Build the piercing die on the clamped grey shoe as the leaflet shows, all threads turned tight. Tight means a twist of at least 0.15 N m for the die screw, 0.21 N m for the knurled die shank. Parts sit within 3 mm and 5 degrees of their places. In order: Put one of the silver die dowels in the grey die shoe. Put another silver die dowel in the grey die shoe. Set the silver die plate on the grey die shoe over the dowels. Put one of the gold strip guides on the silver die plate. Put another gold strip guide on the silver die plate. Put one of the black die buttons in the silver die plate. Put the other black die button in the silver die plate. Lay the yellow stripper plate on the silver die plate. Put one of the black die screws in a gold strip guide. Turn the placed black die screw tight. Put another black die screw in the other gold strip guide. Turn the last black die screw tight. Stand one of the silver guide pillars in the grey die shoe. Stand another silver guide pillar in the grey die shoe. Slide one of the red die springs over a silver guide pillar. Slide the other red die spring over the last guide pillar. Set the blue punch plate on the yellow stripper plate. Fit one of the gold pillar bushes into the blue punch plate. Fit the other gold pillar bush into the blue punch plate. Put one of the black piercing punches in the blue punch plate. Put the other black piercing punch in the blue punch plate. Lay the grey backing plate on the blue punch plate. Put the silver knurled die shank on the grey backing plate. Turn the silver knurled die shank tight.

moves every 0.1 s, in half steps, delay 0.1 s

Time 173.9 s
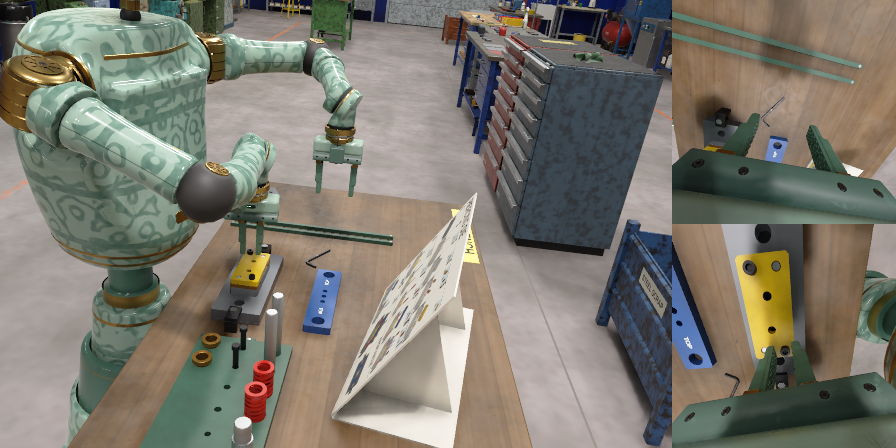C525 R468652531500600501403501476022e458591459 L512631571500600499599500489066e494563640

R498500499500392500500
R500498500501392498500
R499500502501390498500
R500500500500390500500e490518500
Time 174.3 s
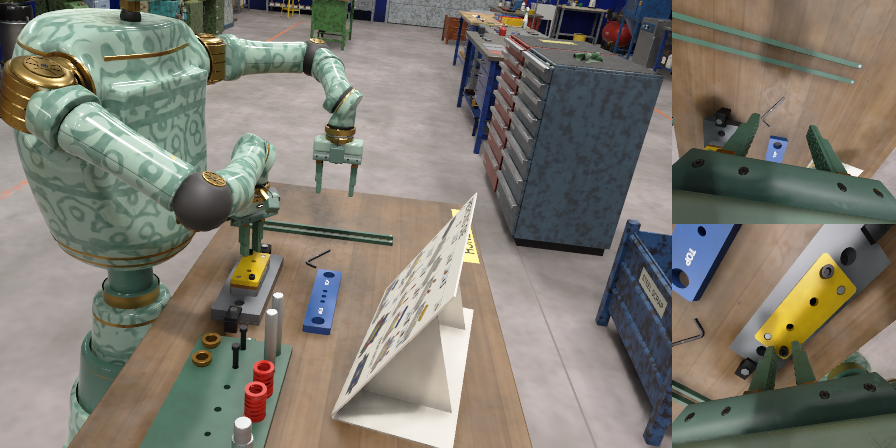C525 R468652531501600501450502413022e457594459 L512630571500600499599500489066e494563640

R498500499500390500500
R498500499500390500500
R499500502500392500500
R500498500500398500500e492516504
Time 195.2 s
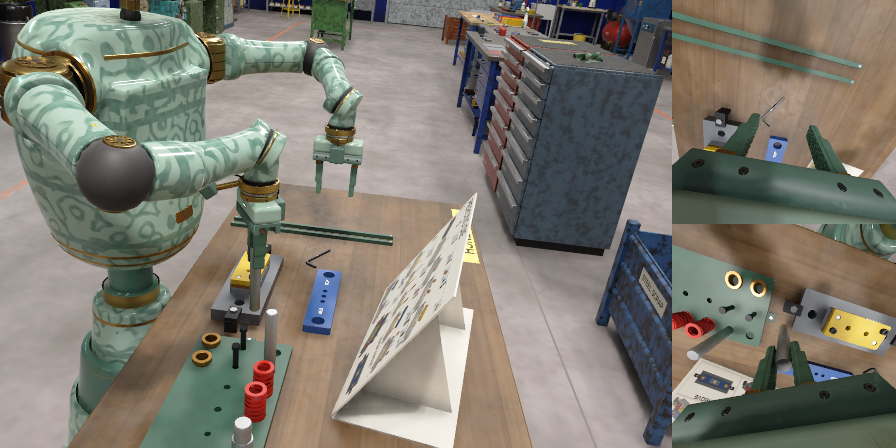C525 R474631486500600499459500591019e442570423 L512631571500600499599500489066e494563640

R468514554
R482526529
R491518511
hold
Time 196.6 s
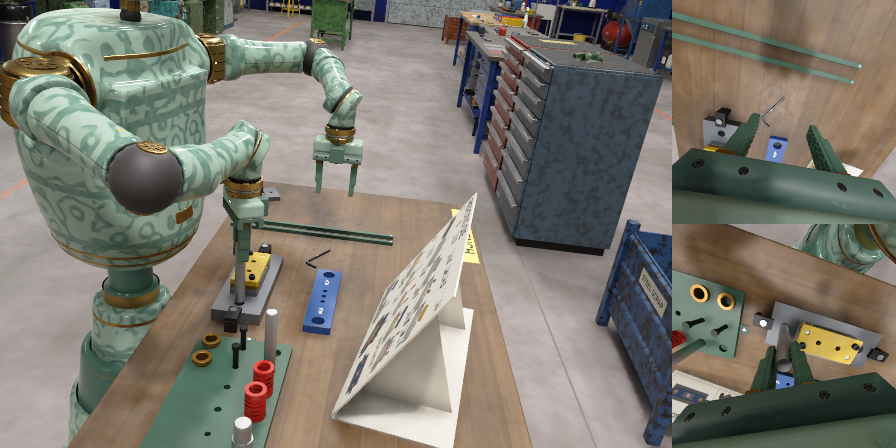C525 R467637496499600500459500591019e445573427 L512631571500600499599500489066e494563640

R498508499
R500508500
R500508500
R498508499
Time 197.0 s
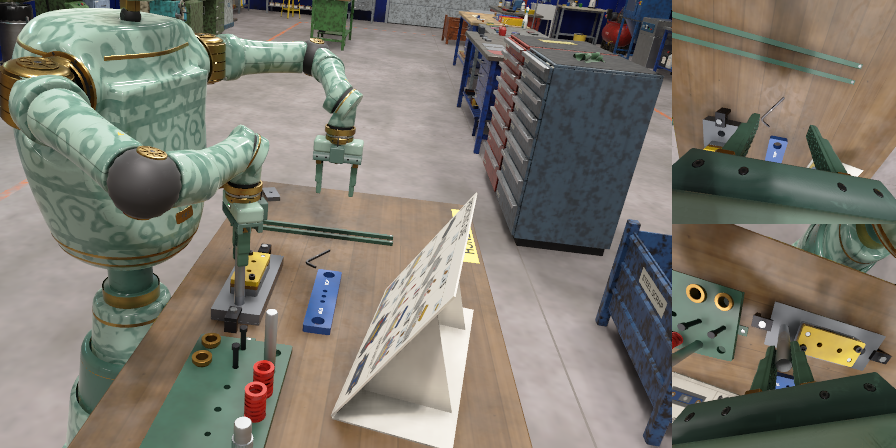C525 R467639496499600500459499591019e445575427 L512631571500600499599500489066e494563640

R498508499
R498508499
R498508499
R498508499
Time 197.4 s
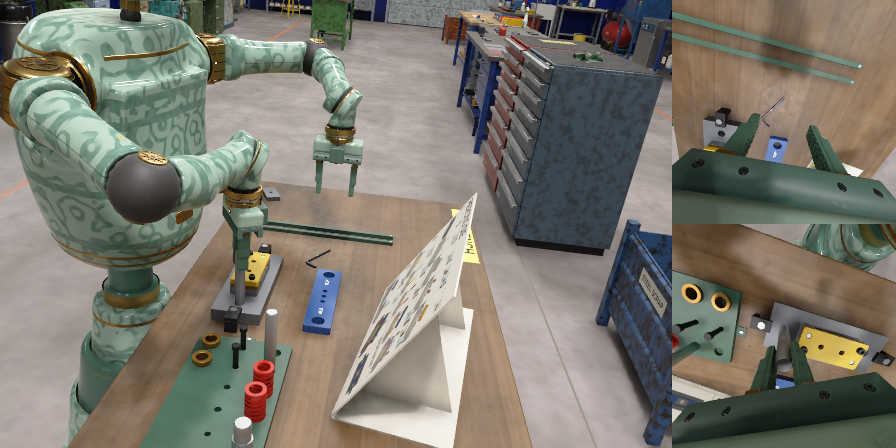C525 R467642496499600501459499591019e444577427 L512631571500600499599500489066e494563640

R498508499
R498508499
R498508499
R498510499
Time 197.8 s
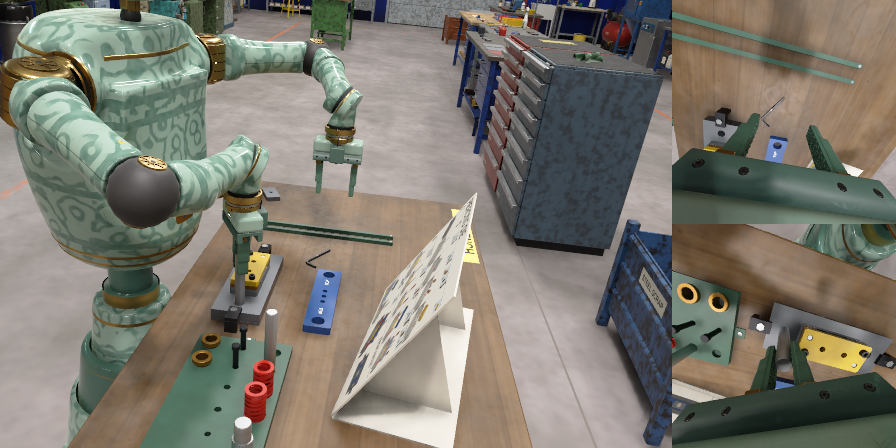C525 R467643496499600501459499591019e444578428 L512631571500600499599500489066e494563640

R500498500500500500500
hold
hold
hold
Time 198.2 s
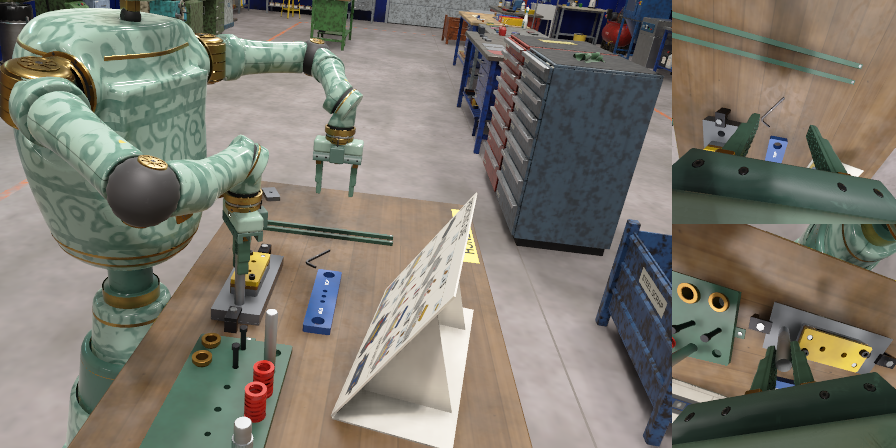C525 R467643496499600501459499591019e444578428 L513631570500600499599500489066e494563640

hold
hold
R498500499498500499510
hold
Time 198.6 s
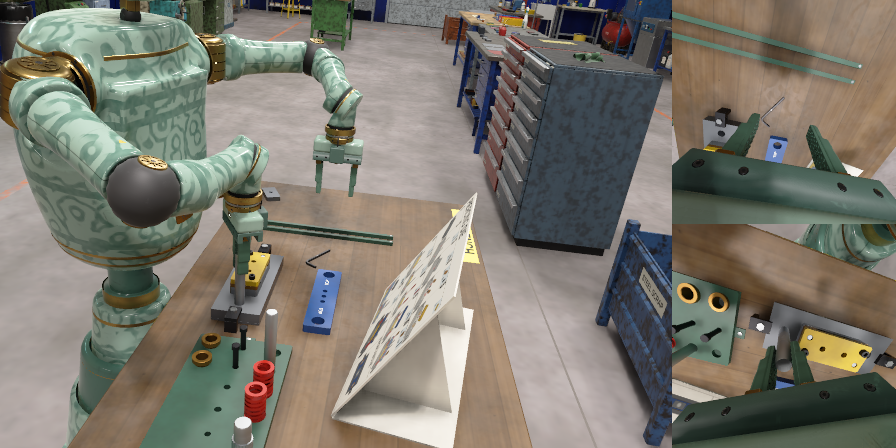C525 R467643496500600500459500591029e444578428 L513631571500600499599500489066e494563640

hold
hold
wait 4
R499478502
R499456502
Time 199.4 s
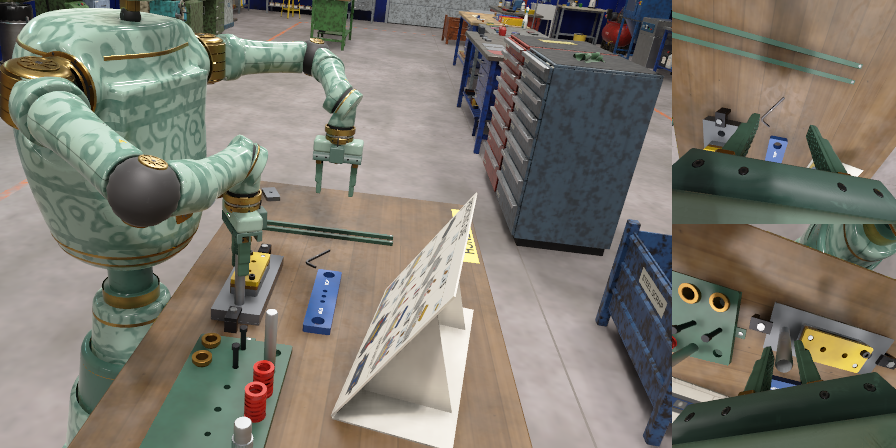C525 R467642496500600500459500591029e445576428 L512631571500600499599500489066e494563640

R500444497
R504442488
R516450457
R530464424502500501504
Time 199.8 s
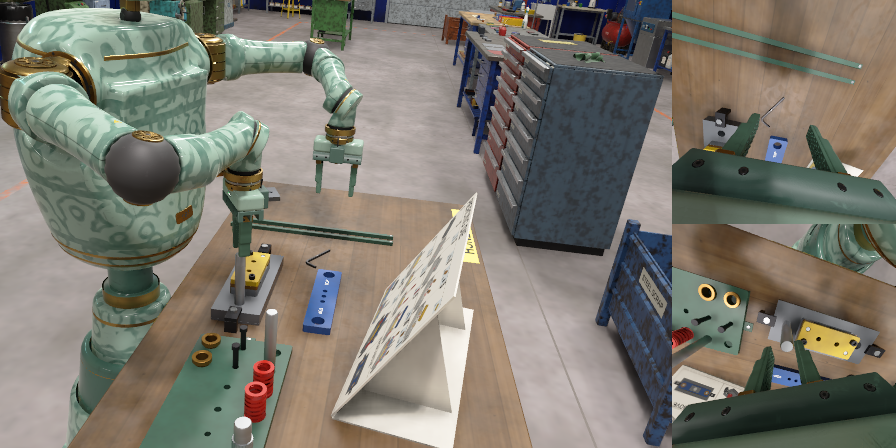C525 R469630492500600500459500591029e443567424 L512631571500600499599500489066e494563640

R539478403
R542486395
R542490395
R542492395498500499505
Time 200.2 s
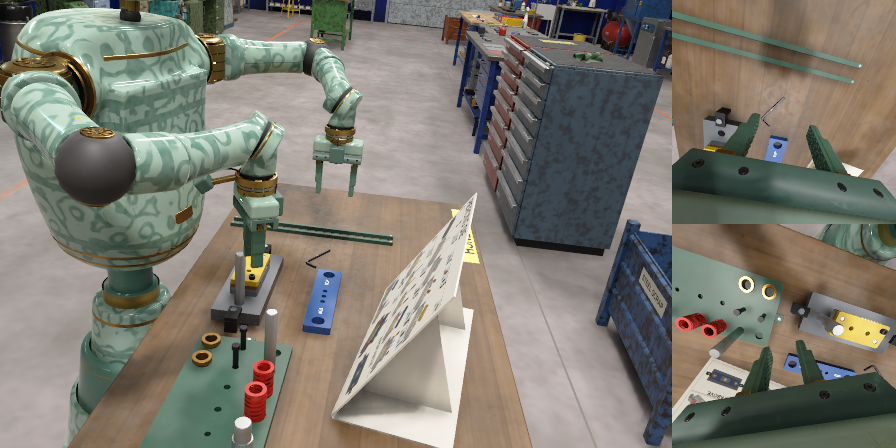C525 R478627470500600501459499591033e431566415 L512631571500600499599500489066e494563640

R542496395
R541504400
R529520428
R518532458
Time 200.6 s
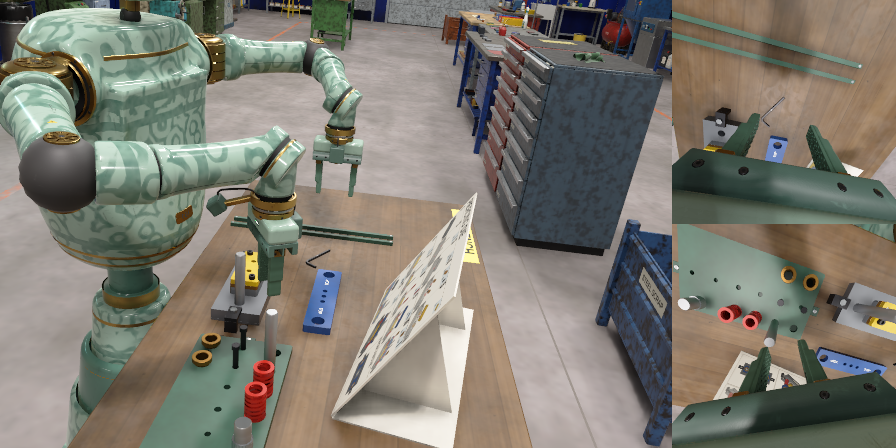C525 R486628450500600500459500591038e425568411 L512630570500600499599500489066e494563640

R506524482
hold
R499500502500500500500
hold
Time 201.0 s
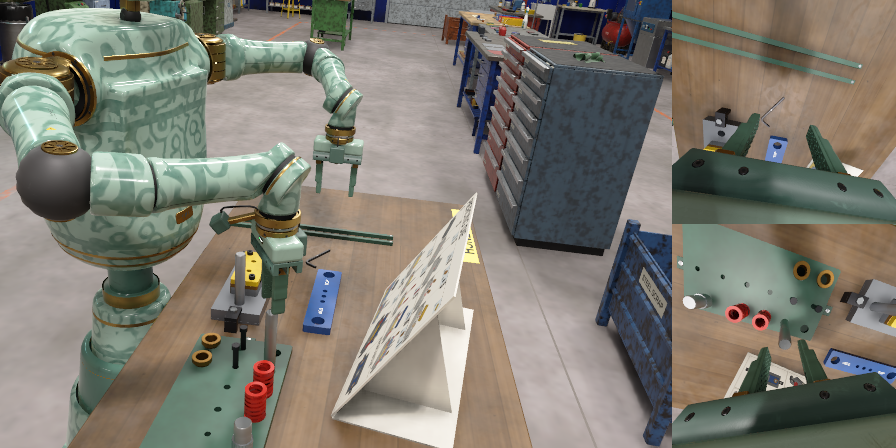C525 R487631448500600500459500591038e425569411 L512630571500600499599500489066e494563640

hold
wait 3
R499514502
R499530502
R500540500e499530504
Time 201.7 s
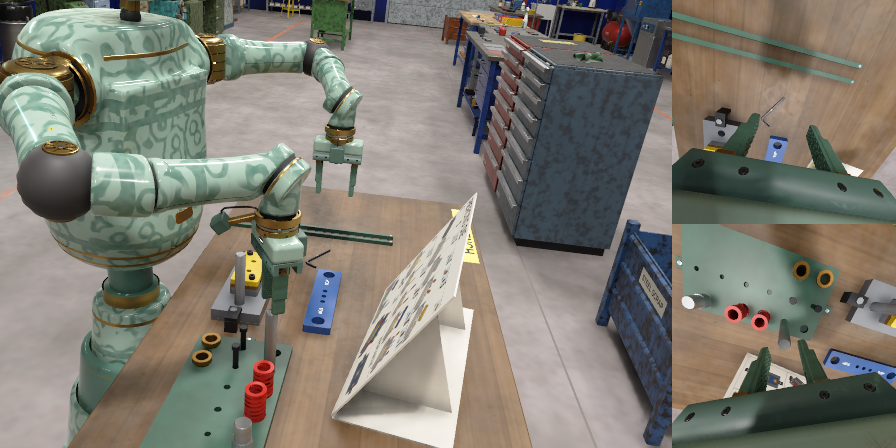C525 R487633448500600500459500591038e425571412 L512631571500600499599500489066e494563640

R500540500500502500500
R500538500
R498534499
R500520500
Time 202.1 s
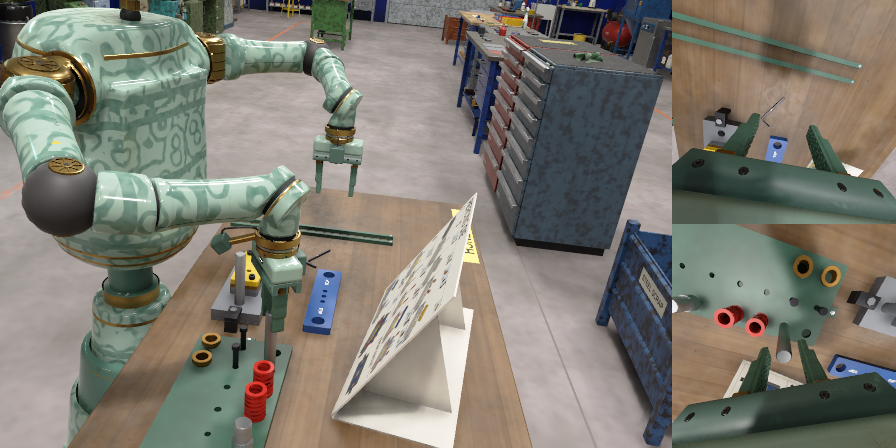C525 R487642448500600500459500591038e425577413 L512631571500600499599500489066e494563640

hold
hold
R498498499498500499462
hold
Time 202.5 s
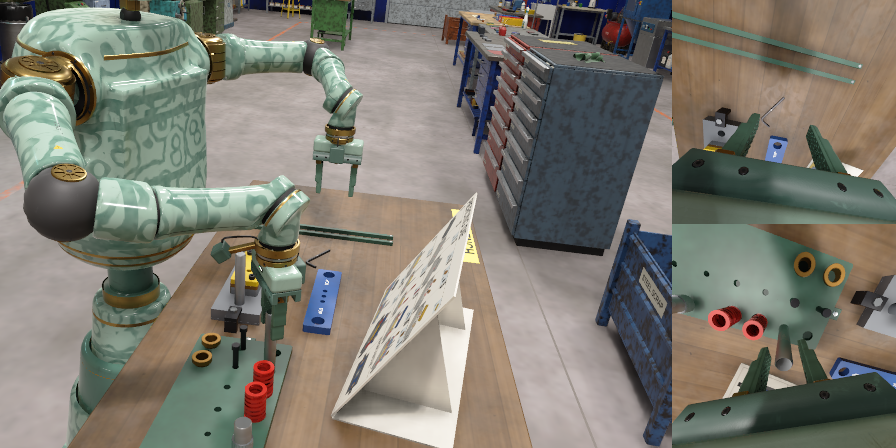C525 R487643448500600500459500591038e425577413 L512631571500600499599500489066e494563640

hold
hold
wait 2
R499480502
R498460509
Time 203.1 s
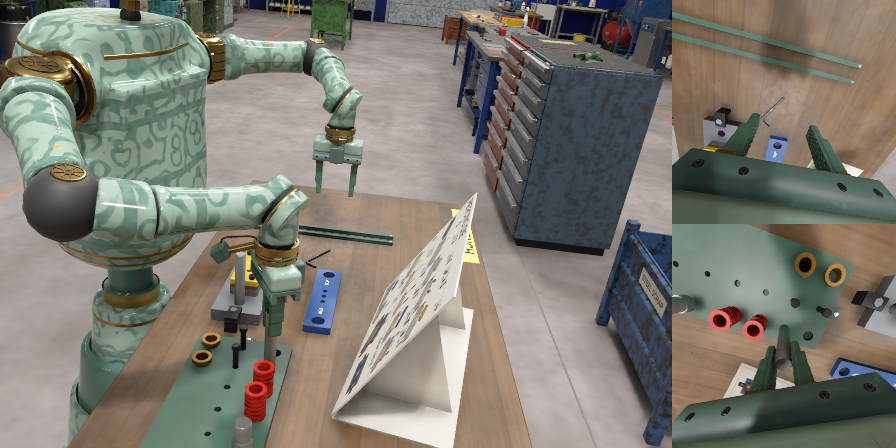C525 R487643448500600499459501591019e425576413 L512631571500600499599500489066e494563640

R495450539
R488450570
R486458591
R485468600
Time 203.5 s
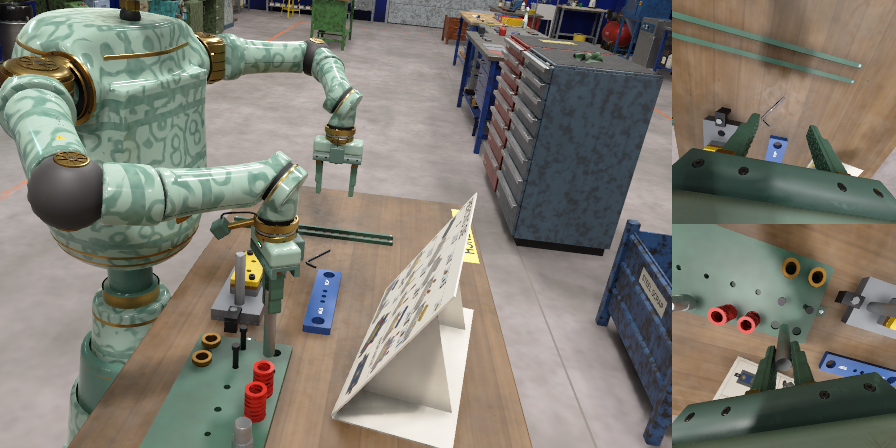C525 R486635456501600499460501591019e428572413 L512631570500600499599500489066e494563640

R484474604
R484474604
R485474603
R485474603
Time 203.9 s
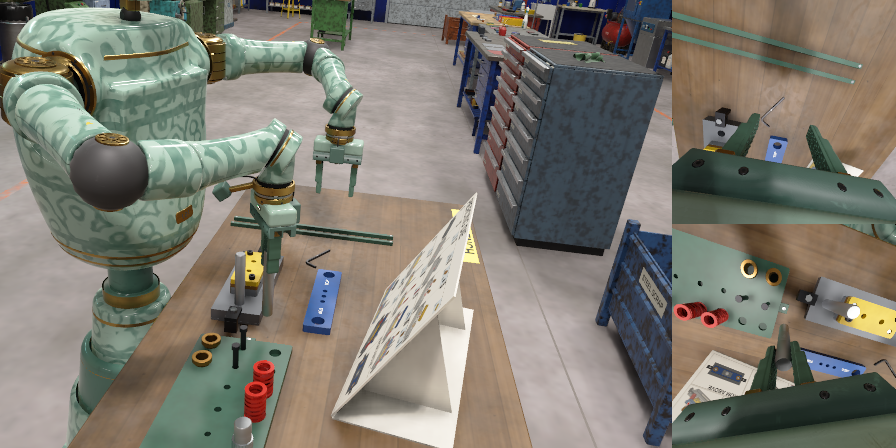C525 R482628480500600499460501591019e442566423 L513631571500600499599500489066e494563640

R483474602
R482474603e554480563
R482474603
R484474604
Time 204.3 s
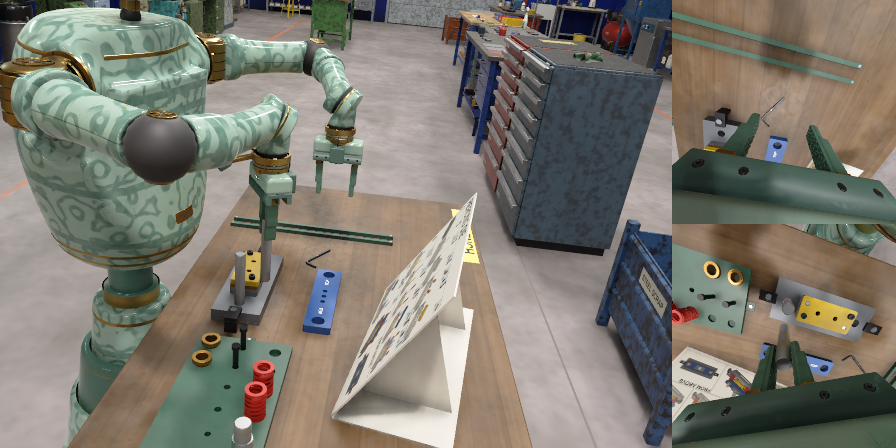C525 R479623502500600499460501591019e454561437 L513631571500600499599500489066e494563640

R484480604
R484486604
R482498603e536500593
R482512600
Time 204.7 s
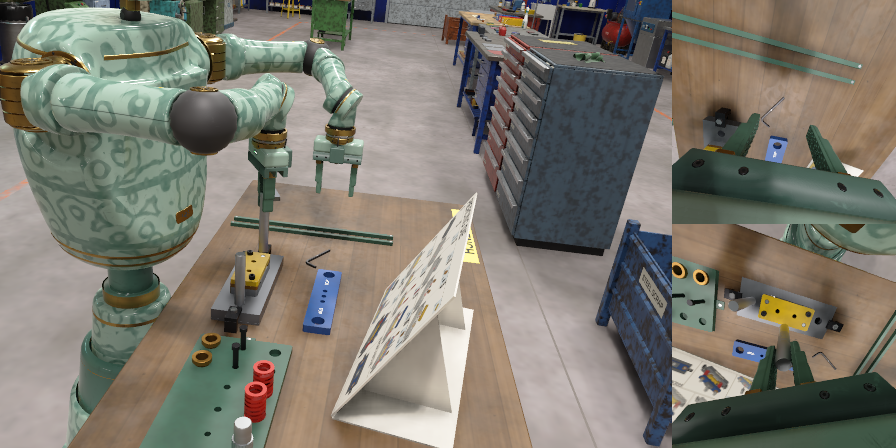C525 R475620524500600499460501591019e463558456 L513631571500600499599500489066e494563640

R485538587
R489558568
R493562541
R498552516
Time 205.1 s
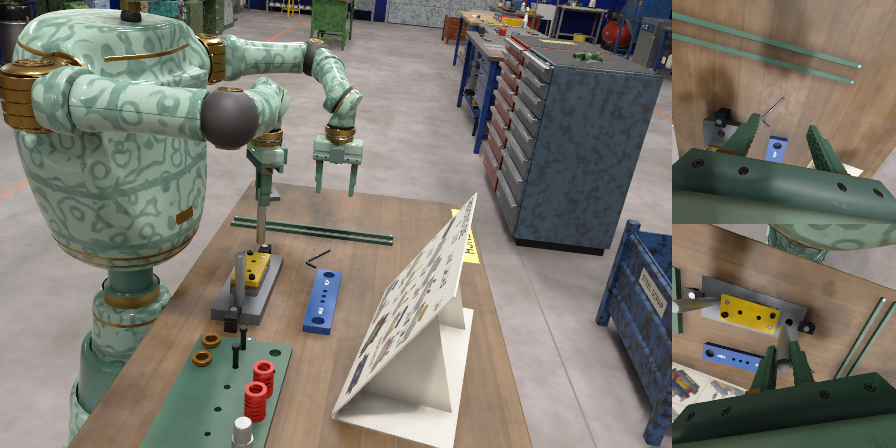C525 R472630541500600500460500591019e466565470 L513631571500600499599500489066e494563640

R499530502
hold
hold
hold
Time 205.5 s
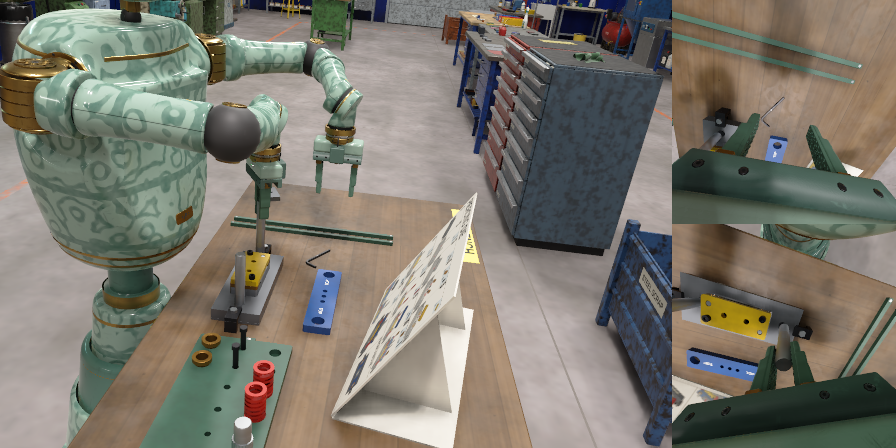C525 R472635542500600500459500591019e466568471 L513631571500600499599500489066e494563640

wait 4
R498498499
R500502497
R501506496
R502508494500498500500
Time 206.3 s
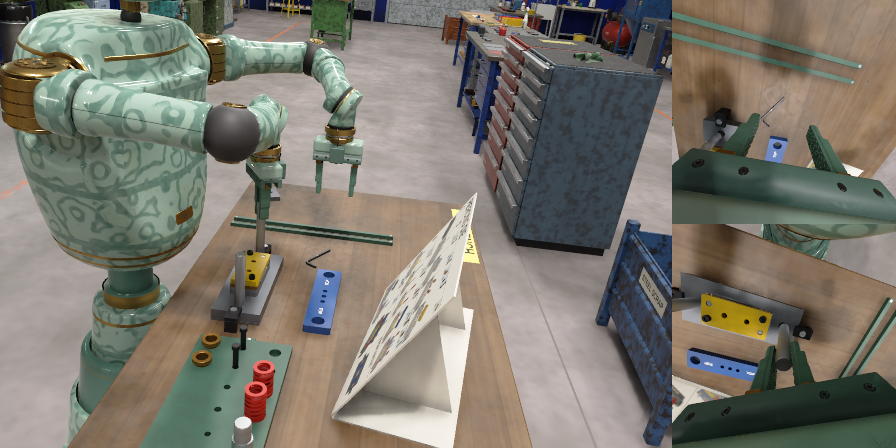C525 R472636542500600500459500591019e466569470 L513631571500600499599500489066e494563640

R501508496
R501508498
R500508500
R497508500
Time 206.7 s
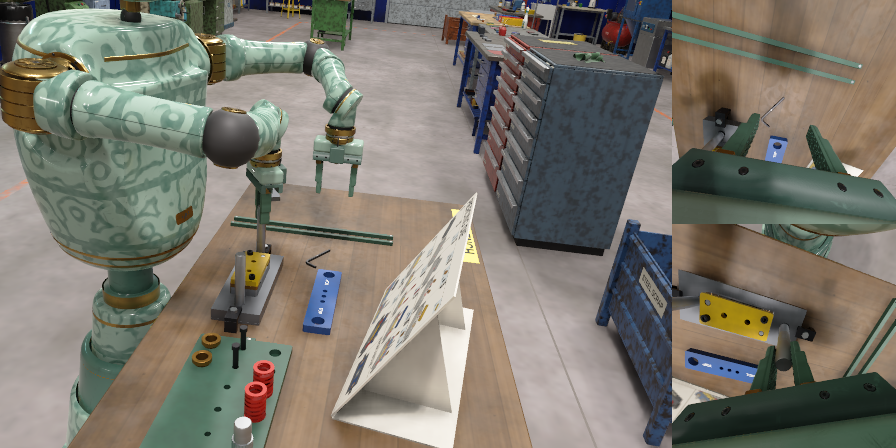C525 R473638541500600500459500591019e466570470 L513631571500600499599500489066e494563640

R497508500e497516498
R498508499e497516498
R501508498e499508502
R498508499
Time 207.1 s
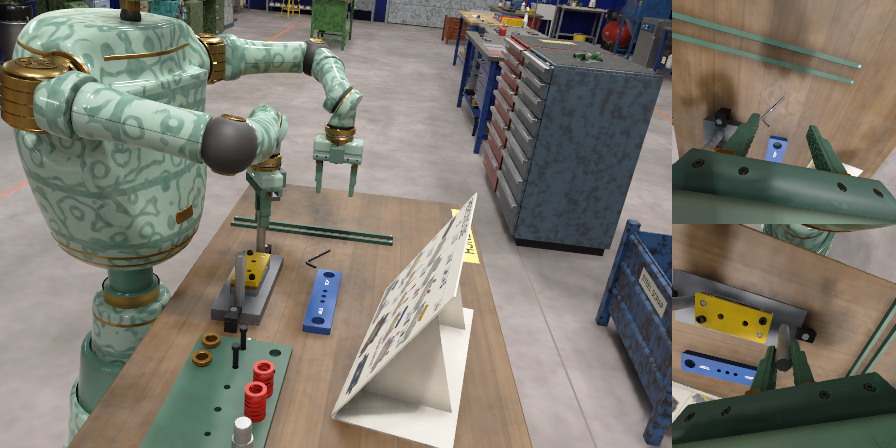C525 R473640541500600501459499591019e465573470 L513630571500600499599500489066e494563640

R498508499
R498508499
R500508497
R500508497
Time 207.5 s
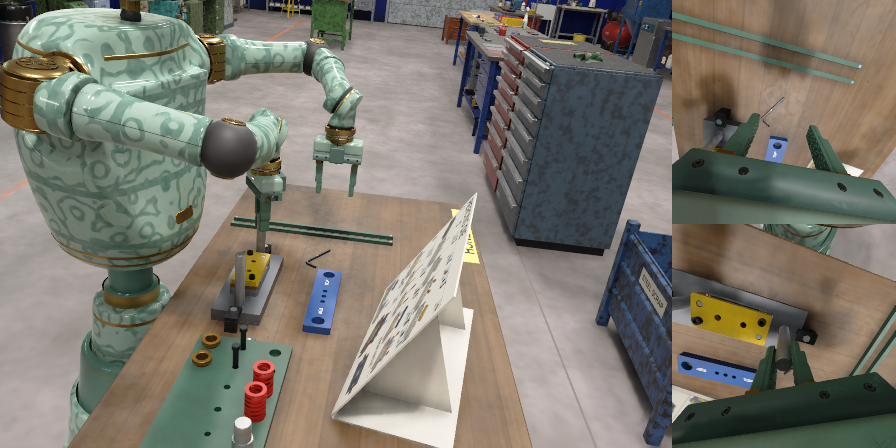C525 R473642541500600501458499591019e465575470 L512631571500600499599500489066e494563640

R498508499
R500508500
R500512497
R500498497
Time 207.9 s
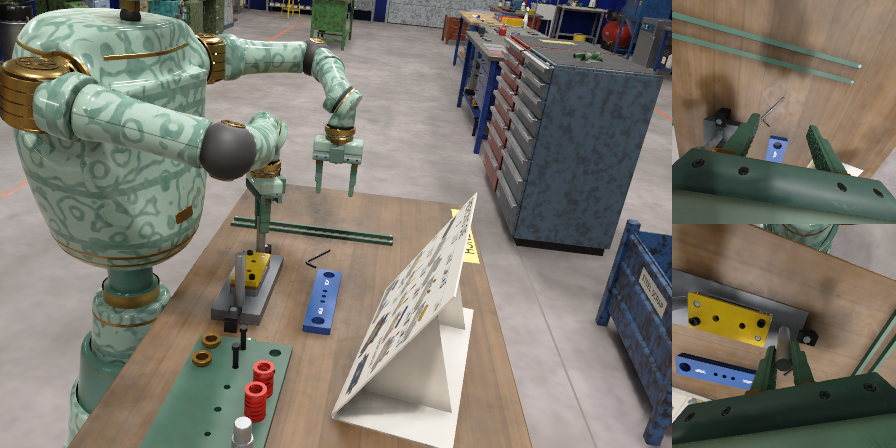C525 R473643541500600500458500591019e465575470 L512630571500600499599500489066e494563640

hold
R500498500
hold
hold
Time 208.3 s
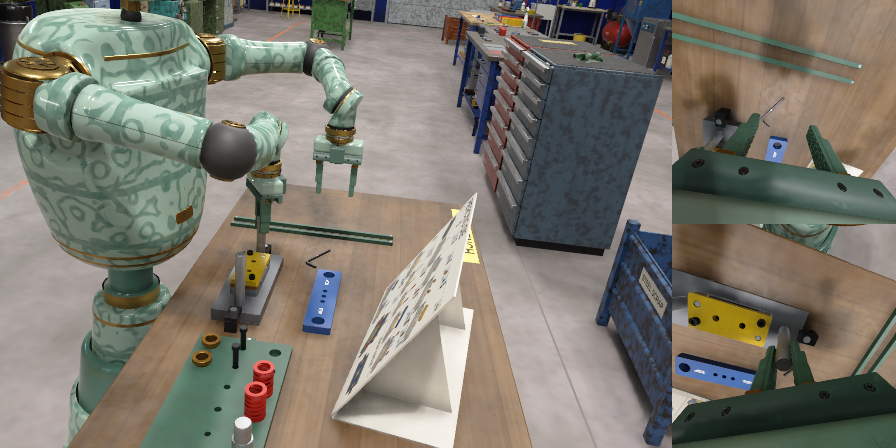C525 R473643541500600501458499591019e465575470 L512631571500600499599500489066e494563640

R498498499500500500500
R500500497500500500510
hold
hold
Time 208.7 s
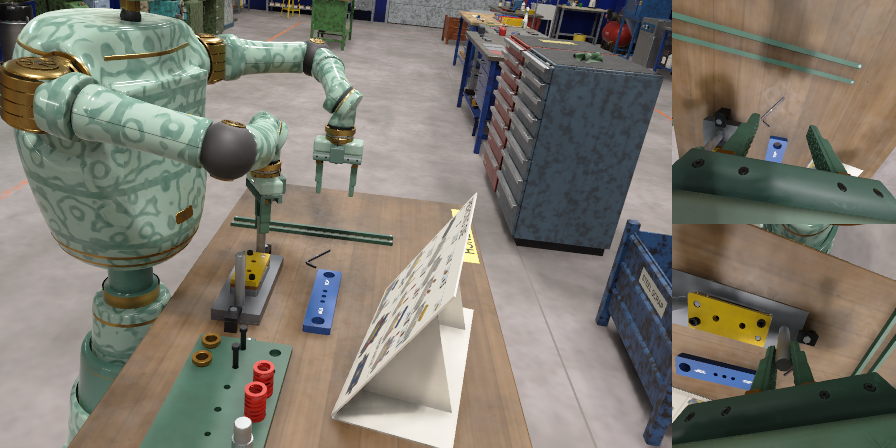C525 R473643541500600501458499591029e465575470 L513631571500600499599500489066e494563640

hold
hold
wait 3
R499478502
R499458502
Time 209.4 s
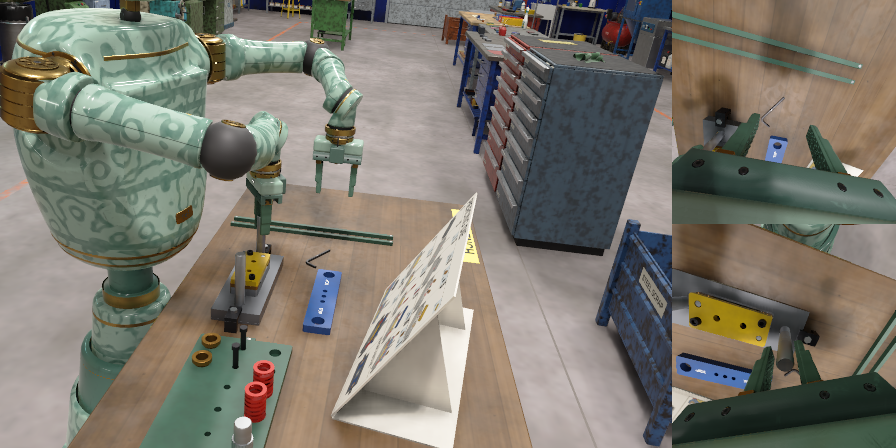C525 R473643541500600500458500591029e465574470 L512631571500600499599500489066e494563640

R498444499
R499444489
R505458455
R511478419500500500504e484488421
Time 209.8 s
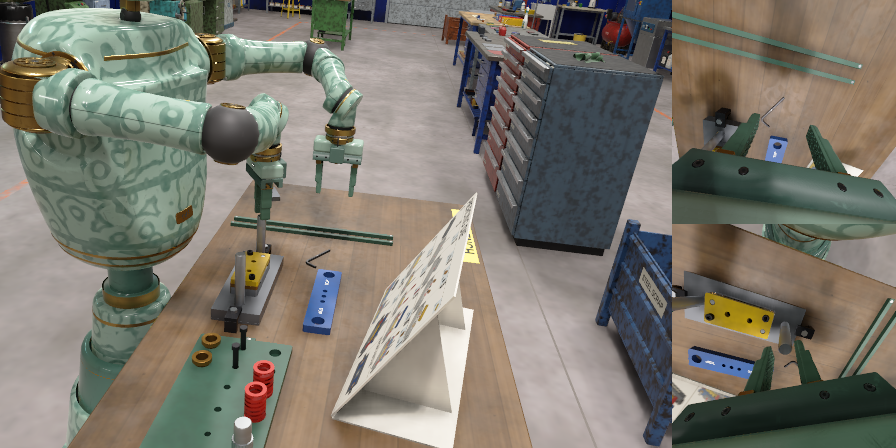C525 R473632539500600500458500591029e465565465 L512631571500600499599500489066e494563640

R514494396e473504405
R513504387499500502507e464510400
R513510387
R511512389
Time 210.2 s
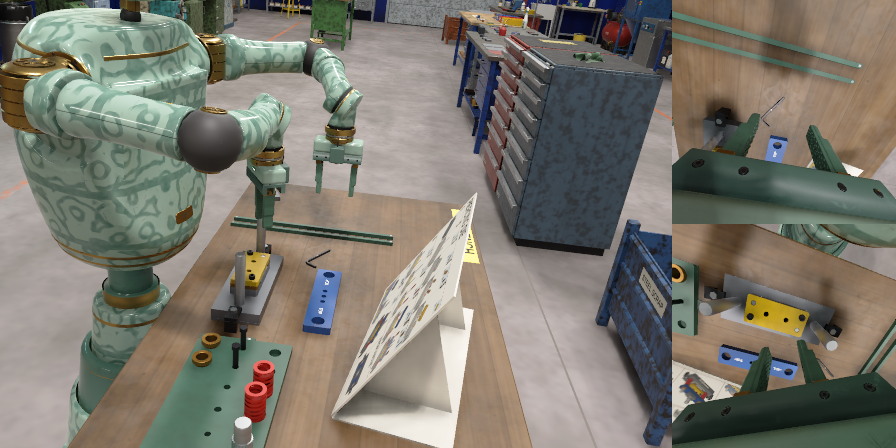C525 R476631517500600501458499591036e458567445 L513630570500600499599500489066e494563640

R511512389
R511510389499502502505
R513510387
R513510387
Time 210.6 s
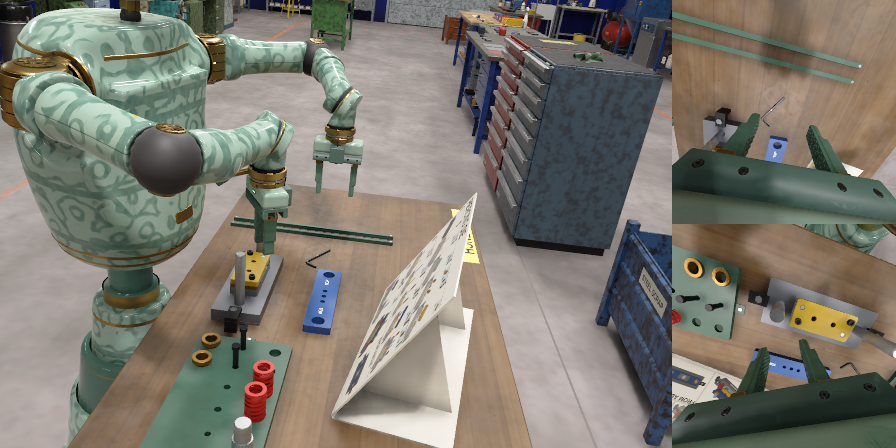C525 R478633497500600501459499591041e449568431 L512631571500600499599500489066e494563640

R513510390
R513510390500500500505
R512510392
R511510389500500500503
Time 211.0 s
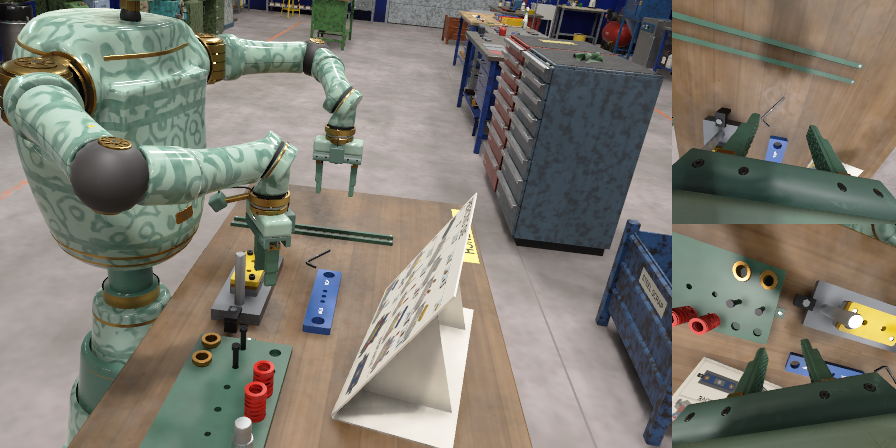C525 R482635470500600501459499591046e432570416 L512631571500600499599500489066e494563640

R512510392
R512514392
R511526396
R510538406
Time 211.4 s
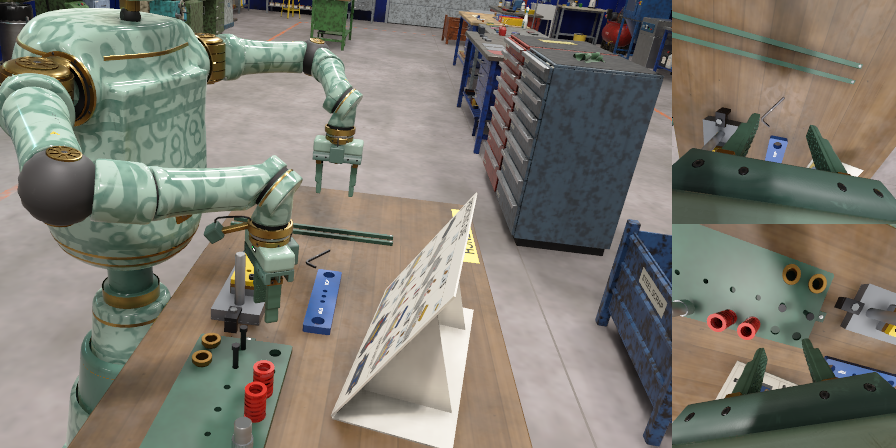C525 R485638447500600501459499591049e422572410 L512631571500600499599500489066e494563640

R507546437
R504548470
R502532491
hold
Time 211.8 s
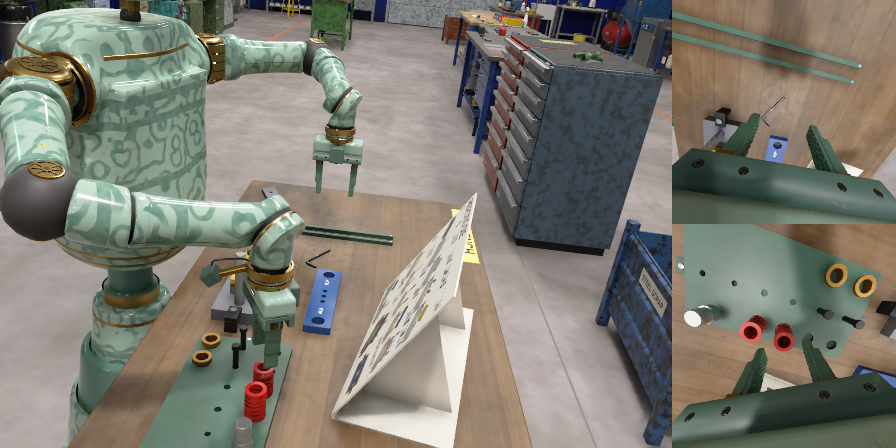C525 R486648435499600501459499591049e420577410 L512631570500600499599500489066e494563640

hold
hold
hold
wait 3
R499516502
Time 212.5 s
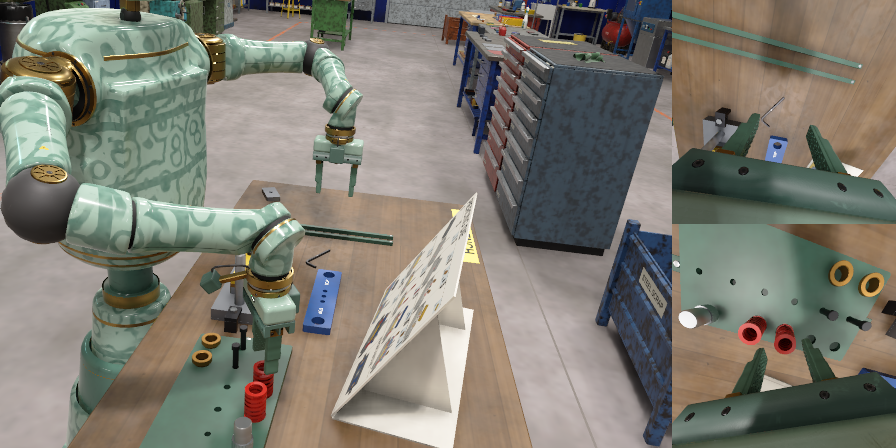C525 R486649435500600500459500591049e420577410 L512631571500600499599500489066e494563640

R499534502498500499500
R499542502
R499536502
R499522502
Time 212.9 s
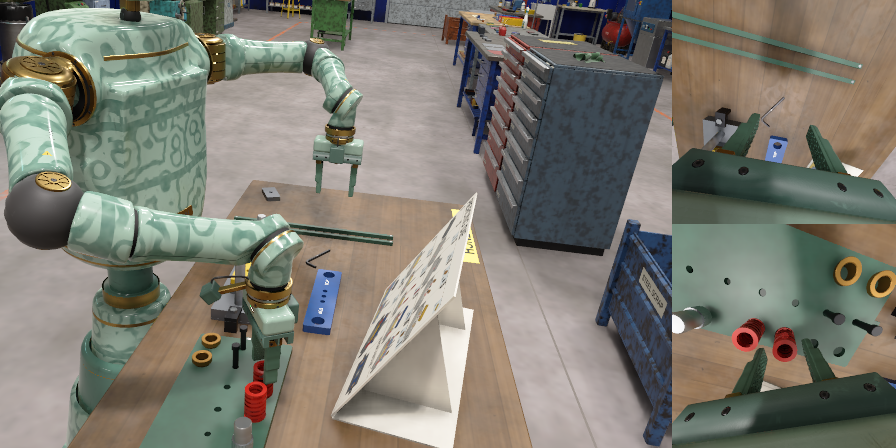C525 R486655435500600499459501591049e421581411 L512631571500600499599500489066e494563640

hold
hold
R497498500501500498460
R498500499501500498460
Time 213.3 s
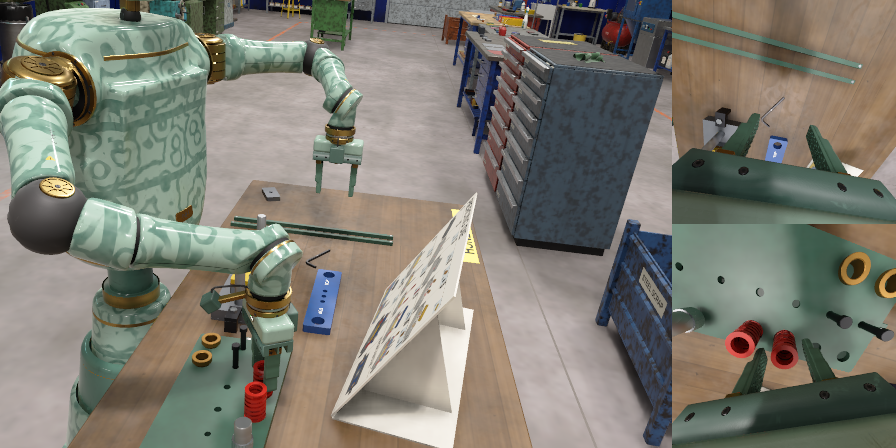C525 R486657435500600499459501591049e421581411 L512631571500600499599500489066e494563640

R500500500500500500462
hold
hold
hold
